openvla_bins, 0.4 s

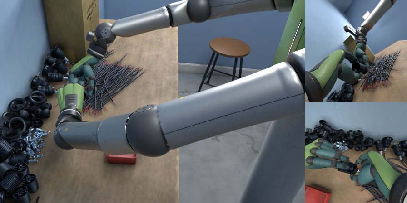R -237 -26 1025, 14 99 1, -97 13 19, 16, tips 17 25 124, 18 67 125, 6 45 63, -10 43 56, -22 42 51. L -238 -22 977, -14 -4 99, 3 100 4, 30, tips 17 -23 124, 22 -69 126, 6 -67 125, -10 -43 56, -22 -42 51. Camera 714, 6 -79 -61

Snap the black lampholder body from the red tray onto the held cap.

128 128 128 128 128 128 3 128 128 128 128 128 128 128 128 128 128 128 128 128 128 128 128 128 128 128 128 128 41 128 128 128 128 128 128 128 128 128 128 128 128 128 128 128
